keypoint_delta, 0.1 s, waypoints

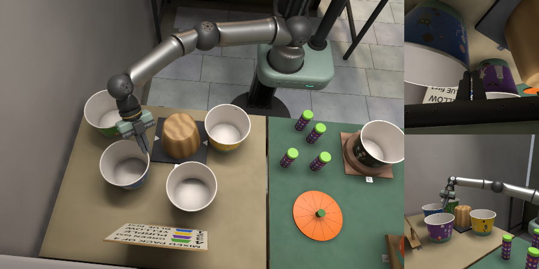R -174 884 376, 26 78 -57, 83 11 54, 3. Base. Camera 1011, 1 90 44, 100 -2 0

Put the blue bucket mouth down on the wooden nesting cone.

R501500492495499497502501501 B500500500
